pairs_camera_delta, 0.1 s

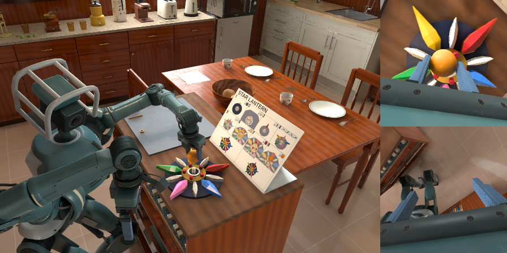R -149 233 788, -3 84 55, -1 55 -84, 110. L 15 118 1292, 11 72 68, 78 37 -51, 51. Base. Camera 911, 2 -83 -55

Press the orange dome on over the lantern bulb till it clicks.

R: position x=+0 y=+0 z=+0 | L: position x=+1 y=+19 z=-21 rotation rx=-0.2 ry=+0.1 rz=-0.1 grip=-10
